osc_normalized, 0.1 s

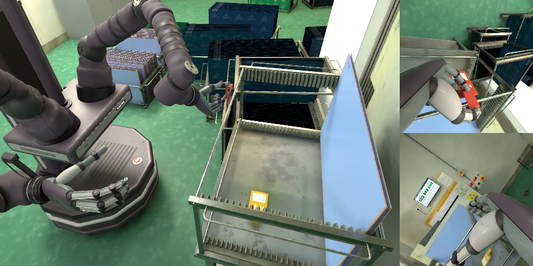R 511 -383 800, 66 75 10, 75 -66 3, 114, tips 15 -24 137, 21 109 141, 4 109 141, -13 110 136, -28 111 118. L 664 92 712, 66 76 -1, 8 -6 99, 26, tips 15 -9 140, 15 -64 141, 7 -36 71, -9 -34 63, -23 -34 56. Camera 835 -683 1234, -25 70 -67, 96 29 -6

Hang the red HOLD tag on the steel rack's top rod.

[0.000, 0.000, 0.000, 0.000, 0.000, 0.000, -1.00, 0.000, 0.000, 0.000, 0.000, 0.000, 0.000, 0.000, 0.000, 0.000, 0.000, 0.000, 0.000, 0.000, 0.000, 0.000, 0.011, 0.000, 0.001, 0.000, 0.000, 0.000, 0.82, 0.000, 0.000, 0.000, 0.000, 0.000, 0.000, 0.000, 0.000, 0.000, 0.000, 0.000, 0.000, 0.000, 0.000, 0.000]
